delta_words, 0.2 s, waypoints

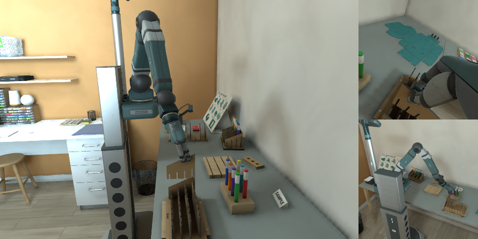R 18 336 731, 27 96 2, 5 1 -100, 0, tips 16 38 125, 21 51 126, 4 52 124. Base. Camera 534, -1 26 97, 100 2 0

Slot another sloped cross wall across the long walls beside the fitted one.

R right 1 tipaway 0t505520493i499493497m500494497 B500500500
